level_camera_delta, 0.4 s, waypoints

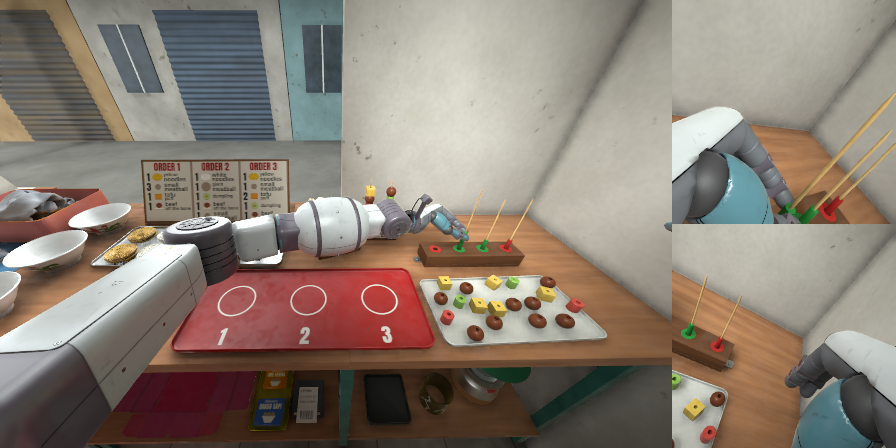R 648 238 284, 0 100 0, 17 0 98, 119, tips 21 -14 152, 30 130 154, 6 130 155. L 382 402 549, 85 43 -30, -33 0 -94, 0, tips 22 -42 153, 24 -71 155, 9 -54 84. Base. Head 10 34. Camera 507, 0 56 83, 100 0 0

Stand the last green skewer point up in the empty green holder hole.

R500500500t500500500 L500511501500500500501t501496499i500503499m500500500 B500500500
